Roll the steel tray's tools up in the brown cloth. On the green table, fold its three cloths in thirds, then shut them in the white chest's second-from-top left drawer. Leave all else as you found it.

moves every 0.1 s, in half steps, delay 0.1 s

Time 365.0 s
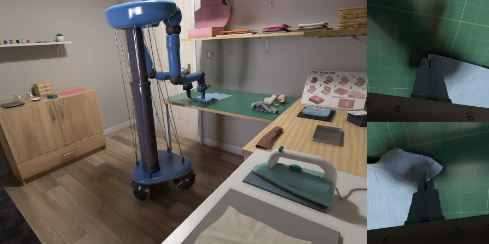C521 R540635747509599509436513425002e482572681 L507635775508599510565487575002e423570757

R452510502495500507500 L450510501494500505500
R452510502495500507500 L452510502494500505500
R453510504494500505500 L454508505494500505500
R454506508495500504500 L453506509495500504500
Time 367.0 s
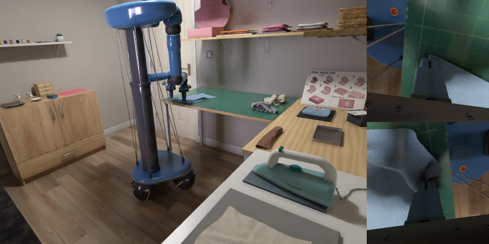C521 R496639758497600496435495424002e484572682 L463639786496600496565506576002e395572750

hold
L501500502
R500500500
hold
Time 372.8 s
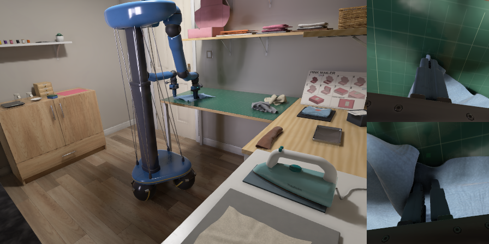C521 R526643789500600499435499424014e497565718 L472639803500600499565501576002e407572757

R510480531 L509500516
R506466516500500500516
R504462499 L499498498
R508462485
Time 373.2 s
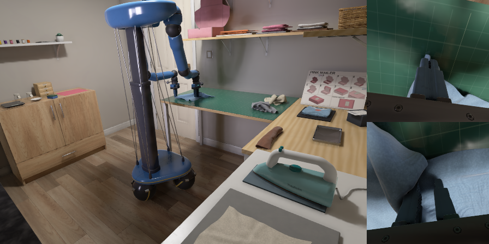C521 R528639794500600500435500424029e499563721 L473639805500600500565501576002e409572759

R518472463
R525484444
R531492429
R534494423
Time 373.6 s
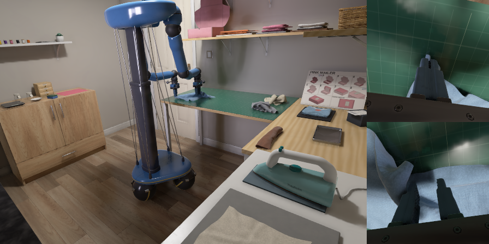C521 R533633782500600500435500424030e497567711 L473639805500600500565500576002e409572759

R536494419
R536494419
R534494420
R531494426
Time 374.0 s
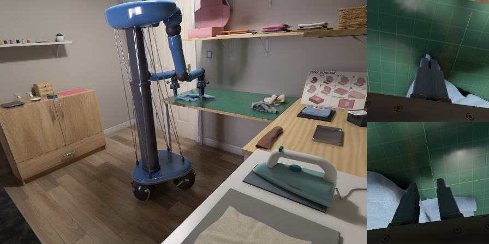C521 R541632764500600500435500424030e495570699 L473639805500600500565500576002e409572759

R519498455
R505500485
hold
hold
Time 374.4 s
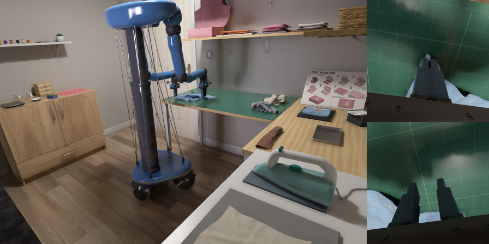C521 R543631758500600500435500424030e494571696 L473639805500600500565500576002e409572759

R467506507
R431512512
R417516514
R418514515
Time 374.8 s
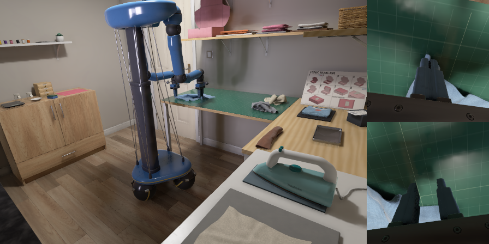C521 R532634760500600500435500424030e489572693 L473639805500600500565500576002e409572759

R422514514
R429516516
R442520518503500500500
R455520518504500499500
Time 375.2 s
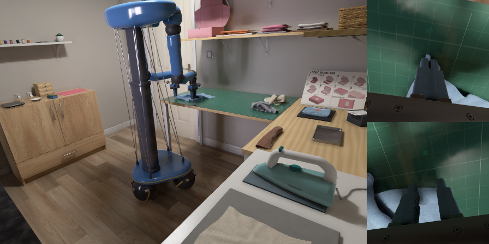C521 R516637764501600500435501424030e486572690 L473639805500600500565500576002e409572759

R474520509
R491522502
R500524500
R503520500
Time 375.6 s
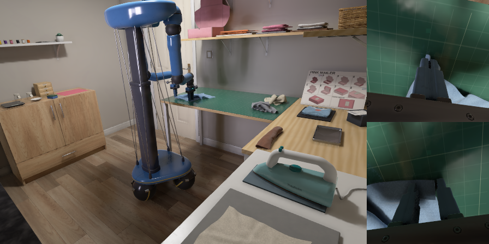C521 R513642765501600501435502424030e486572690 L473639805500600500565500576002e409572759

R502512499
hold
hold
hold
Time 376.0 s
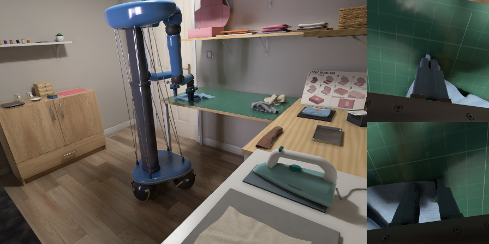C521 R513644765501600502435502424030e486572690 L473639805500600500565500576002e409572759

R500502500500500500485
hold
hold
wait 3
R502502499498500501492
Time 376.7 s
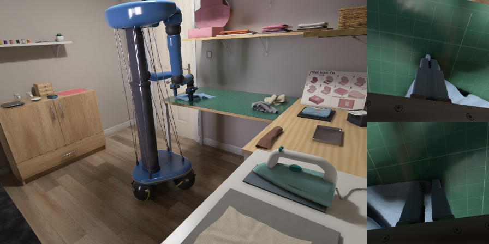C521 R513643765501600502435502424016e486572690 L473639805500600500565500576002e409572759

R502502499498500501492
hold
hold
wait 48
R500486497 L497492497
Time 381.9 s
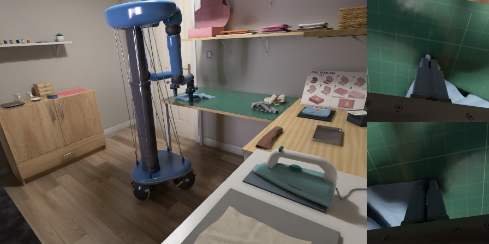C521 R513643765501600501435502424008e486572690 L473639805500600500565500576002e409572759

R502470496 L493486492
R503462495498500501495 L494482490
R502462493 L492484491
R500476497498500501500 L495490494
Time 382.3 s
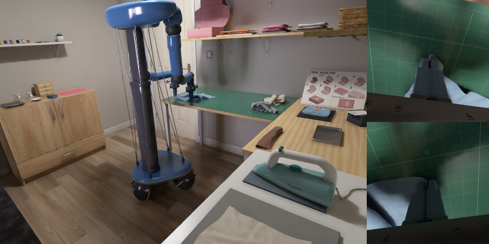C521 R513638765501600501435501424006e486572689 L472636804500600500565500576002e407572758

hold
hold
R500500500
hold
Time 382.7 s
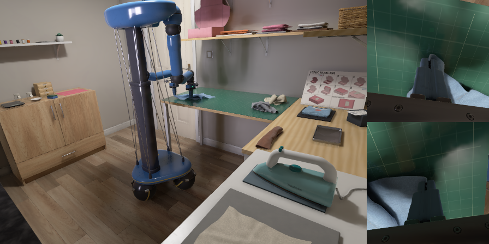C521 R513635764500600500435500424002e486572689 L472635803500600500565500576002e407572757

hold
R499472493 L493472492
R498444486 L487444485
R497436481 L484436482
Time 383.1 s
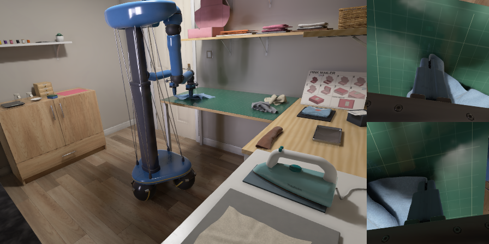C521 R513633764500600500435500424002e486572689 L471633803500600500565500576002e406572757

R497436481 L484436482500500500500
R498436483 L487436485
R502436490 L492436491500500500500
R508434503506500492500 L500434503508500493500
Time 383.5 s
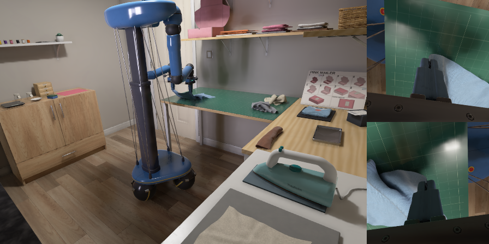C521 R513616759500600500435500424002e485572686 L468617799501600500565499576002e403572754

R515432514517500486500 L510432515517500486500
R518432518520500483500 L516432518520500483500
R520428523521500482500 L518430521520500483500
R521428524521500482500 L521428524521500482500
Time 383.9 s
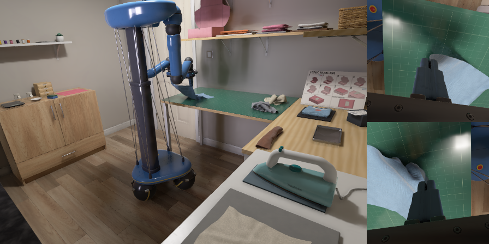C521 R516601763510599512436516425002e485572686 L470601802511599512564484575002e402572754

R521430524521500482500 L522428526523500483500
R519428526521500482500 L522428526523500483500
R519428526521500482500 L521428524521500482500
R522428526521500482500 L521428524521500482500
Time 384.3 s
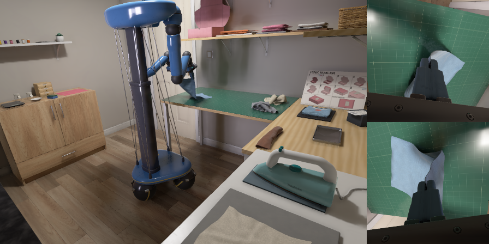C521 R520587767522594526439534429002e485572687 L474587807522594526561466571002e403572754

R522428526521500482500 L522428526521500482500
R526430530521500482500 L526430530521500482500
R530432535523500480500 L530432535523500480500
R531434536523500480500 L533434538523500480500
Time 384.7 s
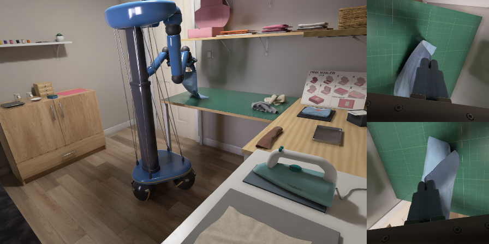C521 R526569774536583542446555437002e487572692 L480570813536583542554444563002e407572757

R531434539523500480500 L533434538523500480500
R531432539524500479500 L530432538524500479500
R531432536524500479500 L530432538524500479500
R531432536524500479500 L531432536523500480500
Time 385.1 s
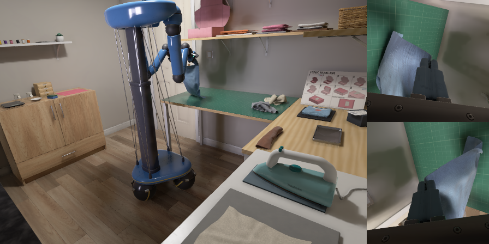C521 R532557782546570554454571447002e488571696 L486557821546570554546429553002e411572759

R531430536524500479500 L531430536523498480500
R531432536523500480500 L531432536524498479500
R531432536523500480500 L531432536524500479500
R531430536524500479500 L531430536524500479500
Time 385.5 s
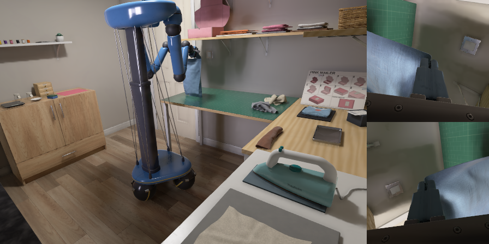C521 R539541790555552565466585460002e490570701 L493542829555552565534415540002e416571763

R527434532523500480500 L527436532521500482500
R517460520514500488500 L517460520514500488500
hold
L499498498
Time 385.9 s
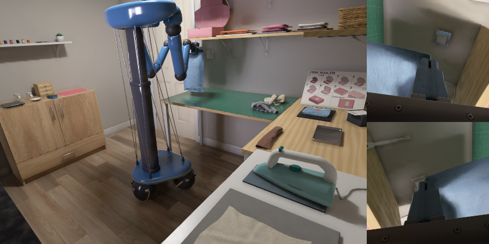C521 R545529797561535571478594474002e492569706 L499529836561535571522406527002e420570766

hold
hold
L500500500
hold
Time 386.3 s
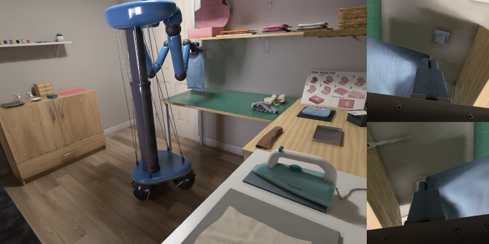C521 R545529796561535571478594474002e492569706 L499529836561534571522406526002e420570766

hold
hold
hold
hold
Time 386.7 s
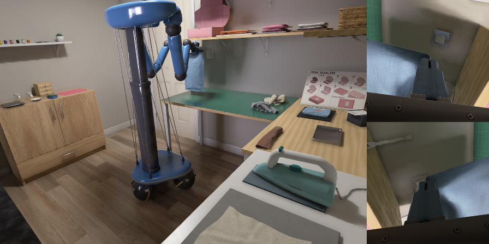C521 R545529797561535571478594473002e492569706 L499529836561535571522406527002e420570766

hold
hold
hold
hold
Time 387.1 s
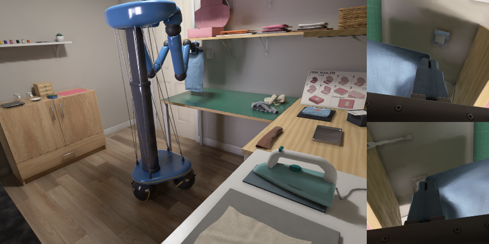C521 R545529797561535571478594473002e492569706 L499529836561535571522406527002e420570766

hold
hold
R524504503505500496500 L522506505503500497500
R549510508508500493500 L548512509506500495500
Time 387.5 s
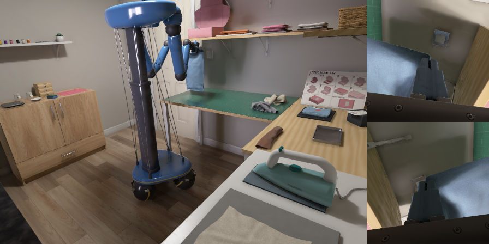C521 R545529797561535571478594473002e492569706 L499529836561535571522406527002e420570766

R562516510508500493500 L559514513508500493500
R563514509506500495500 L559512513508500493500
R559512507508500493500 L554514511508500493500
R558512509508500493500 L553512510508502493500
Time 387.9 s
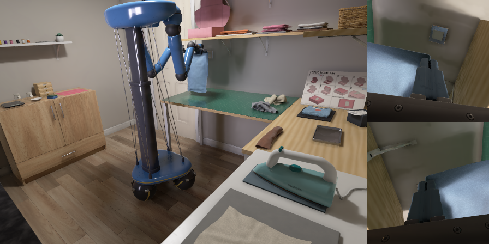C521 R557532799562529573482596478002e494570704 L511532838562529573518404522002e423569766

R558512509508500493500 L554512511508502493500
R558510509508500493500 L556510513508500493500
R560510512 L559510513
R563508515503500497500 L560508514502500499500
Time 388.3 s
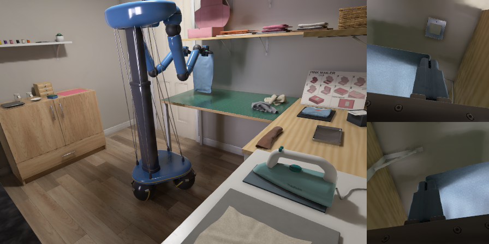C521 R572535801563521574487598484002e498569704 L525535841564521574513402516002e430567768

R563506517 L561508516502500499500
R561508516 L560506517
R560506517502500499500 L560506517502500499500
R560504517 L560506517
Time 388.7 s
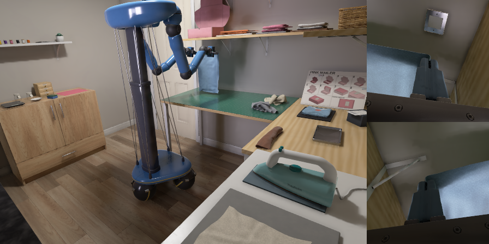C521 R586537805563520575487598485002e505566709 L538537845564520575513402515002e439563771

R561504516 L561506516502500499500
R561506516502500499500 L561506516
R561508516 L561506516502500499500
R557506514502502499500 L558504516
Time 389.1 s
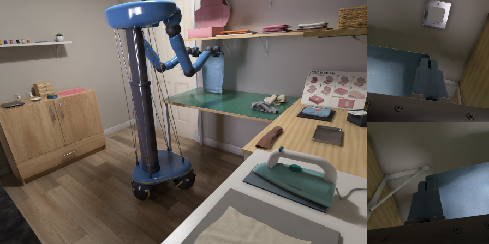C521 R598538808563518575488598486002e511563712 L550538849564519575512402514002e446558774

R535502510 L535502510502502499500
R510498502502500499500
hold
R490500498500500500500 L490500498500500500500
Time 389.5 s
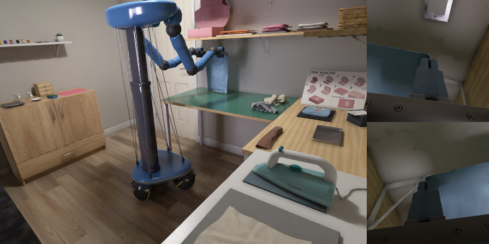C521 R606539811564517575489598487002e516561715 L559539851564518575511402513002e452554776

R476516500495500504500 L475516498495498504500
R457532500489500509500 L457532500489498509500
R448538500488500510500 L450538501488500510500
R448538500488500510500 L448538500488500510500
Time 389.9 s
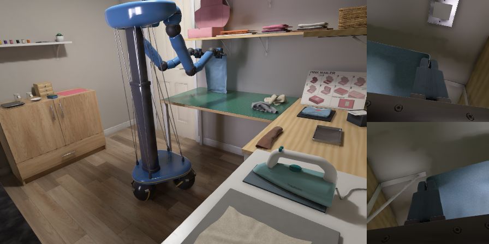C521 R599544810563524574484597482002e512563714 L552544851563524574516403518002e446558775

R448538500488500510500 L446538502488500510500
R446538499488500510500 L448538500488500510500
R448540498488500510500 L448540498488500510500
R449540496488500510500 L449542496488500510500
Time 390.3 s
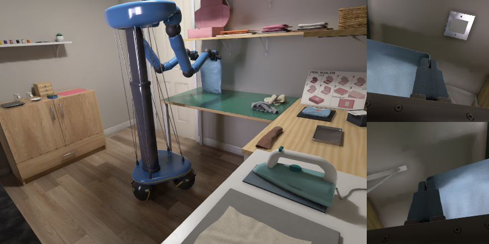C521 R588552810561535571477593473002e506565712 L541552851561536571523407527002e439562774

R452544494488500510500 L451544495488500510500
R452546491488500510500 L451546492488500510500
R453548488488500510500 L453548488488500510500
R455544488488500510500 L455544488488498510500
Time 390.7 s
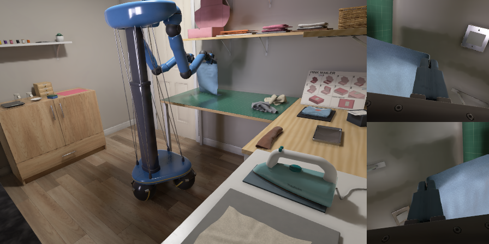C521 R577562809558547567470589465002e501567708 L530563849558547567530412536002e431566771

R474526491 L472528492
R492508497
hold
hold
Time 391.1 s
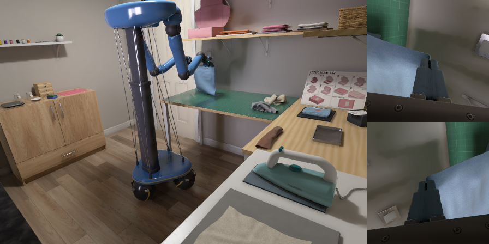C521 R572567807556551565467586461002e499568707 L525567848556551565533414539002e429567770

hold
R500500500
R490508498496500501500 L489508496497500503500
R471528491490500506500 L471528491492500507500
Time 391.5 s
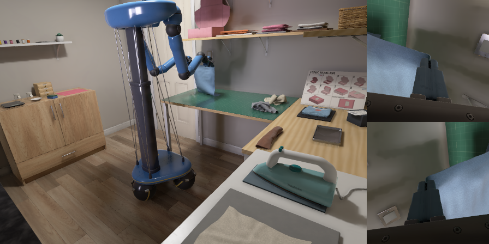C521 R572568807556552565466586461002e499568707 L525568848555552565533414540002e429567770

R457544487488500510500 L456544488488500510500
R451548486488500510500 L451548486488500510500
R451550486488500510500 L451550486488500510500
R453550485488500510500 L454550484488500510500
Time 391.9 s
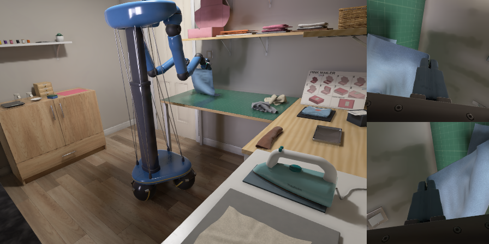C521 R563577805552561560461579453002e495569704 L516577845552561560539421546002e422569767

R455552478486500512500 L456550480486500512500
R458554473486500512500 L457554474486500512500
R460554469486500512500 L458556470486500512500
R460554466486500512500 L460556466486500512500
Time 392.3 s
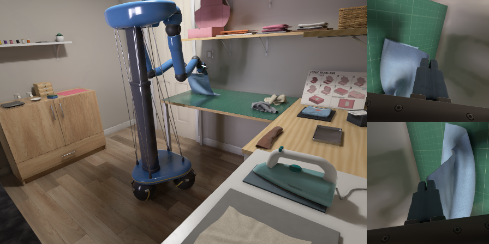C521 R553589800546571554454571446002e492571699 L506589840546571554545429554002e416571764

R459556464485500513500 L460556466485500513500
R460556466485500513500 L460556466485500513500
R460556466486500512500 L460556466486500512500
R462556465486500512500 L459556464486500512500
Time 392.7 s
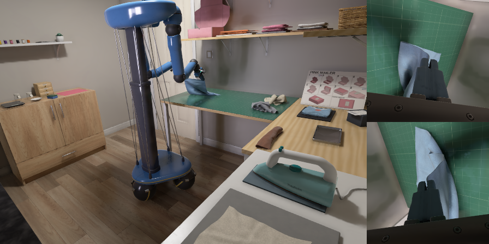C521 R544601792539580545448560439002e488572694 L497602833539580545552440561002e410572759

R460556463485500513500 L460554463486500512500
R460554463485500513500 L462554465486500512500
R460554463486500512500 L459556464485500513500
R460552466486500512500 L459552464485500513500
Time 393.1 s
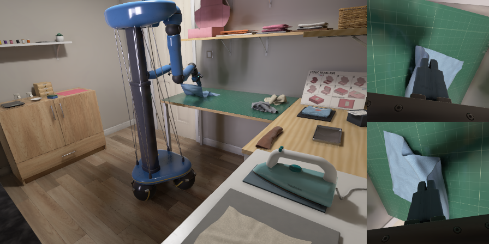C521 R537612785533587537444550434002e487572690 L489612826533586538556450566002e406572757

R460550463485500513500 L460548463488500513500
R462542462485500513500 L462542462485500513500
R462536459485500513500 L460536460483500514500
R462532459485500513500 L460532460485500513500
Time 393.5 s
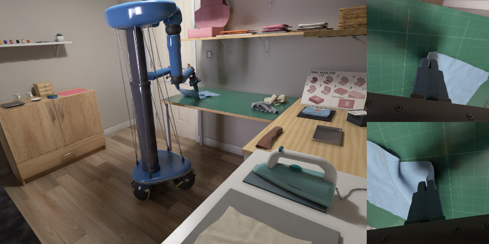C521 R527624776523594526439535429002e485572685 L479624816523594526561465571002e401572753

R462530459483500514500 L462530459485500513500
R462530459483500514500 L462530459483500514500
R462530459485500513500 L462530459483500514500
R462528459485500513500 L462528459485500513500
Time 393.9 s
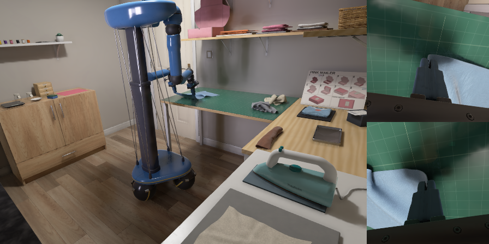C521 R518631767513598515436520425002e483572682 L471631807513598515563480575002e398572751

R462524459485500513500 L462524459485500513500
R463518458485500513500 L462518459485500513500
R465514459485500513500 L465514459485500513500
R466512461485500513500 L465512459486500512500
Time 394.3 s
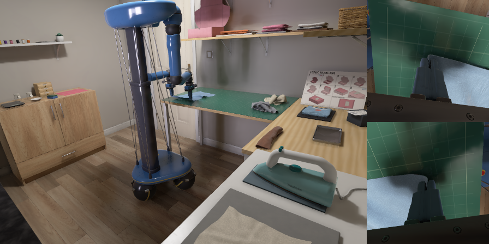C521 R511636759505600505435507424002e483572680 L464636799505600505565493576002e396572749

R465512459486500512500 L465512459486500512500
R465510459486500512500 L466512461486500512500
R466510458486500512500 L465510459485500513500
R465510459485500513500 L465510459485500513500
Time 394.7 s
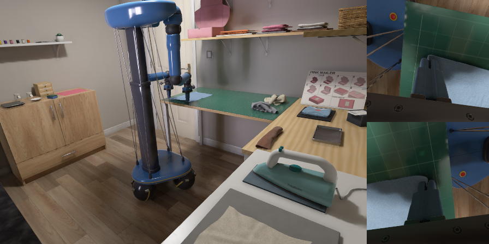C521 R503638750496600495435493424002e482572677 L456638790496600495565507576002e393572748

R473508468488500510500 L473508468489500509500
R487504485 L487504485494500505500
hold
hold
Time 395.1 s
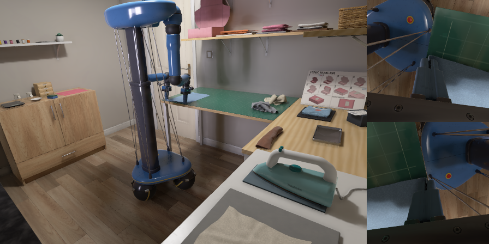C521 R497640743489599487436483425002e481572675 L450640784489599487564517575002e392571746

R508482506502500499500 L505482506503500497500
R513464512503500497500 L510464512505500496500
R513458515505500496500 L513458515505500496500
R513458515505500496500 L514458517505500496500
